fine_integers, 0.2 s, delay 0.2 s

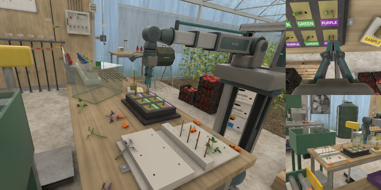R 718 -87 974, -2 0 -100, 0 -100 0, 2. Camera 1099 543 1174, -46 -81 -35, -88 47 7
71779,-8660,97396,31386,-23,-248,179

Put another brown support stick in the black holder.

71768,-8660,96231,31386,-23,-238,1
